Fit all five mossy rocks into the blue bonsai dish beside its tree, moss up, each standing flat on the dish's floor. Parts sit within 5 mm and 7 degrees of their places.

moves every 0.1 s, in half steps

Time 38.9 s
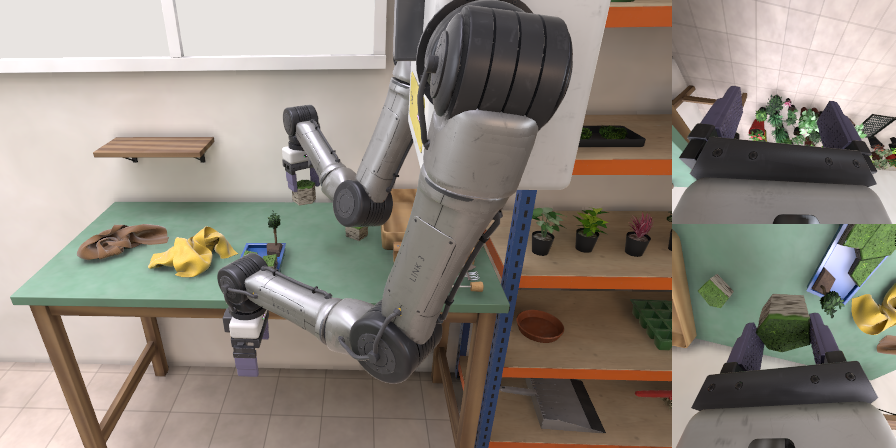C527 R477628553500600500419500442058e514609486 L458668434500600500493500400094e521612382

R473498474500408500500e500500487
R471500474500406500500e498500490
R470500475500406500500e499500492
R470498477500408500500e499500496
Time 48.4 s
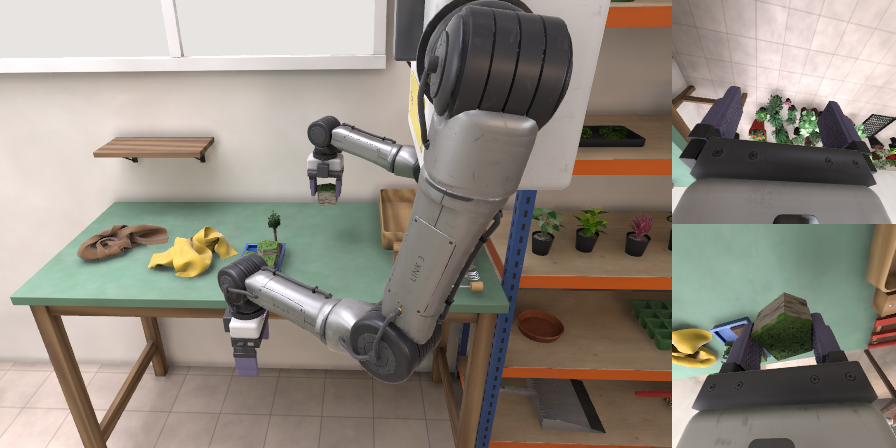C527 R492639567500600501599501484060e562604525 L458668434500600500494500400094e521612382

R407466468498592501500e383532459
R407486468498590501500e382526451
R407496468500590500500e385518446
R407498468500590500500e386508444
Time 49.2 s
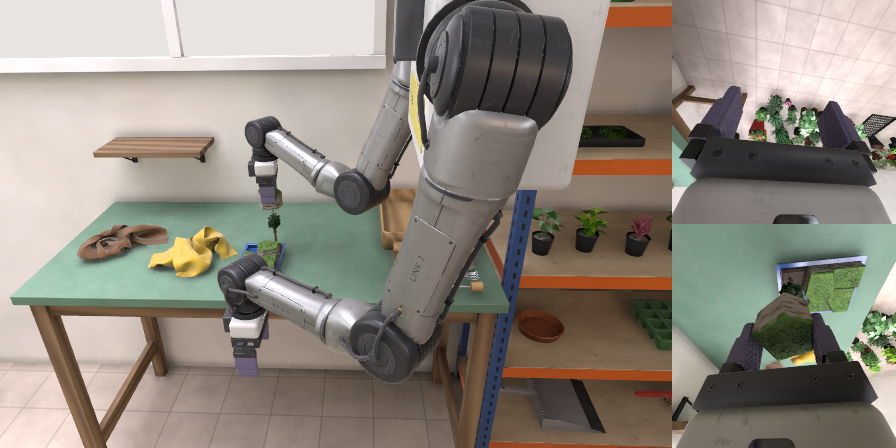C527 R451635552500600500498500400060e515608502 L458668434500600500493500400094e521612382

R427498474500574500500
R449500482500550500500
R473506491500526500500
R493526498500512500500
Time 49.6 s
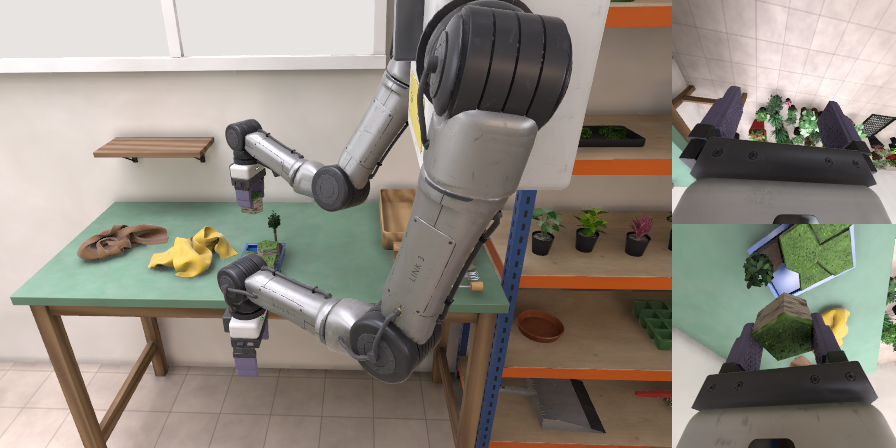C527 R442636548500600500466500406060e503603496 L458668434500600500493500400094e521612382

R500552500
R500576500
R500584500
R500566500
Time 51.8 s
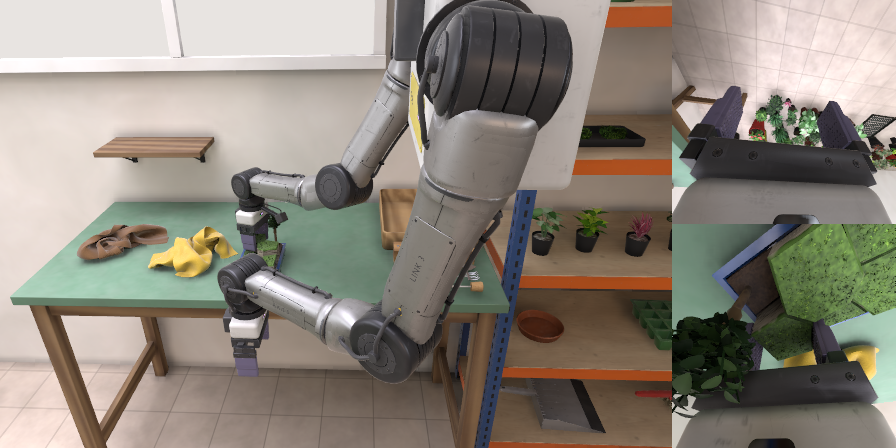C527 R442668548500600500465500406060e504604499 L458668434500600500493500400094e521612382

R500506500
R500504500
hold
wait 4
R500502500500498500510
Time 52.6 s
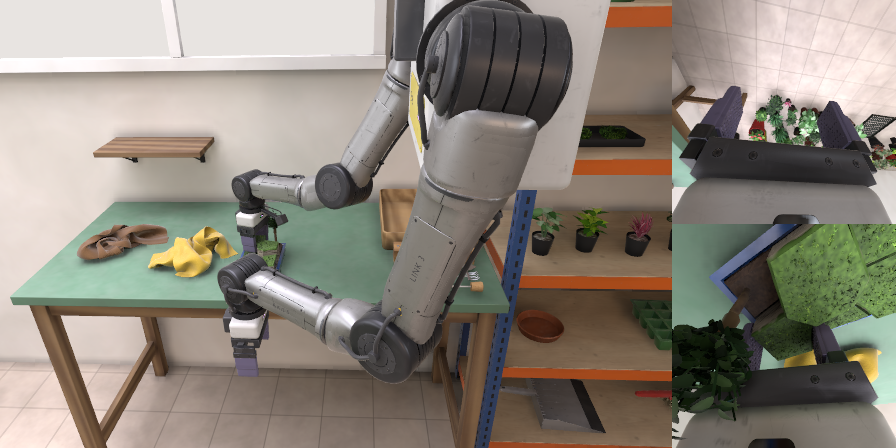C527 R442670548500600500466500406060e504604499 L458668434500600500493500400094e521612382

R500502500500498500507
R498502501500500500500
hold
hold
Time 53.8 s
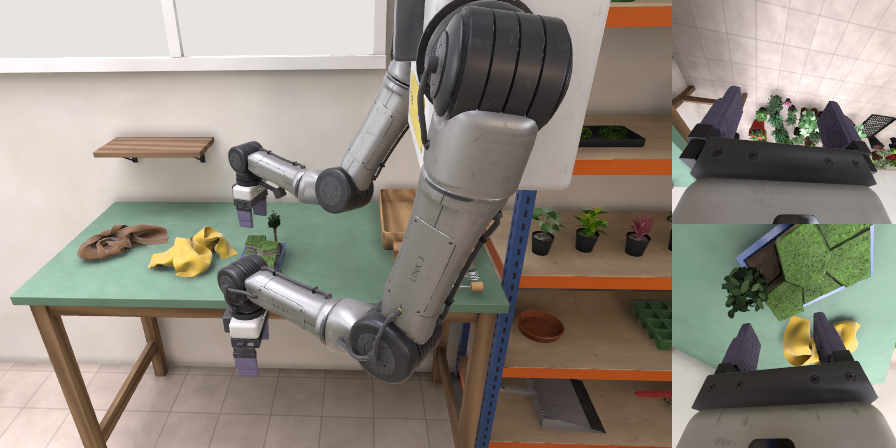C527 R442647548499600500466500406067e504605495 L458668434500600500494500400094e521612382

R508404493
R527430482
R552462468
R569488456
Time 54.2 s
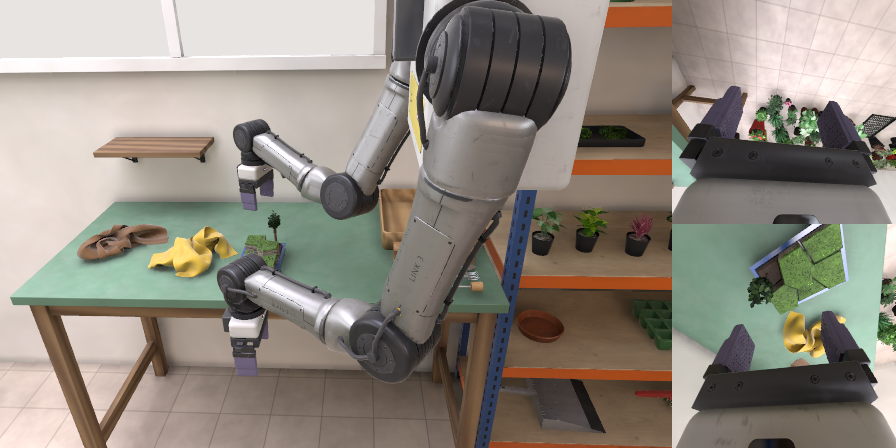C527 R449634543500600500466500406088e507606491 L458668434500600500493500400094e521612382

R574498452
R560500461
R538502476
R517502489
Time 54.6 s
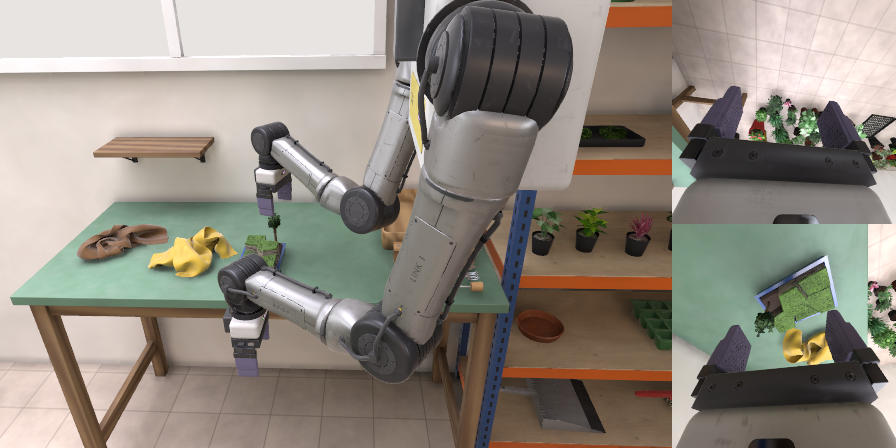C527 R460634536500600500466500406094e518611483 L458668434500600500493500400094e521612382

R505500496500500500500
hold
hold
hold
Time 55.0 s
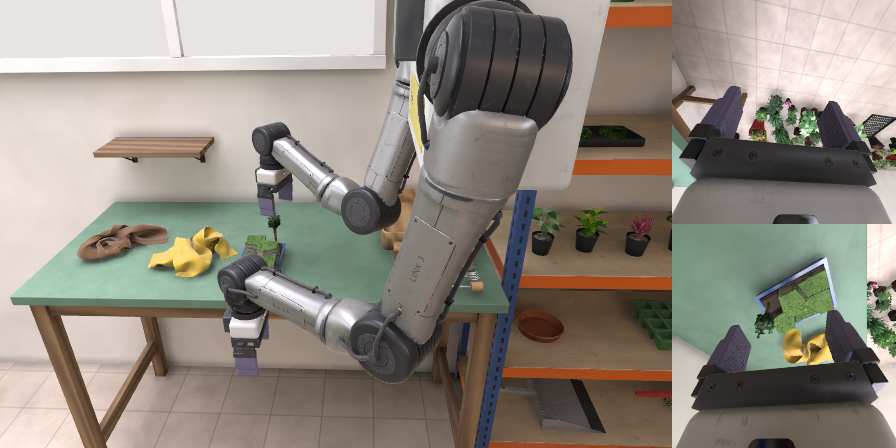C527 R461634536500600500466500406094e518611483 L458668434500600500493500400094e521612382

hold
hold
hold
hold
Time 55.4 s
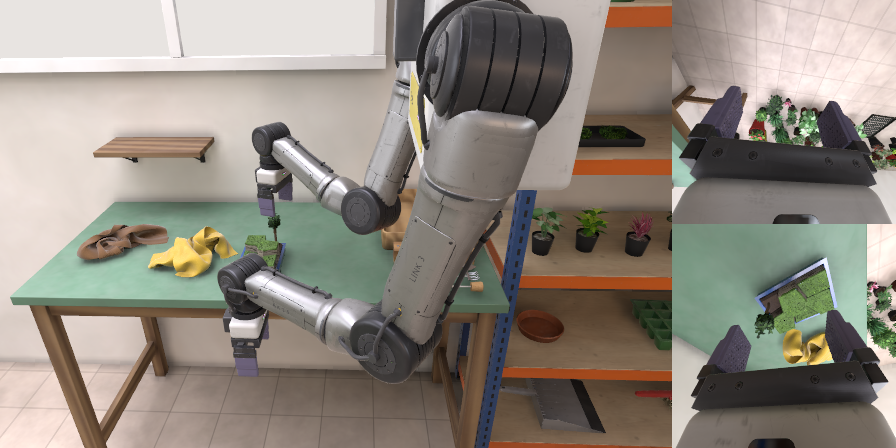C527 R461634536500600500466500406094e518611483 L458668434500600500493500400094e521612382

done
